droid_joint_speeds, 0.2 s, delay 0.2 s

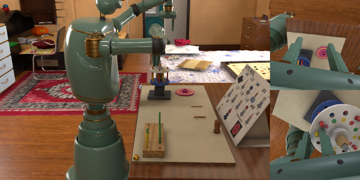R joints 97 1 -85 97 128 -116 90, 381 71 201, -1 0 -100, 70 -71 0, 20. L joints 132 59 -100 96 160 -136 -7, 462 345 374, 1 0 -100, 99 -11 1, 52. Torso joints 311. Base. Camera 382 -1775 730, -7 93 -35, 100 6 -3

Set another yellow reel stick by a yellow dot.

[0.35, 0.01, 0.11, -0.05, 0.42, -0.12, 0.05, 0.86, 0.01, 0.00, 0.00, 0.00, 0.01, -0.01, 0.01, 0.53, -0.003, 0.000, 0.000, 0.00]
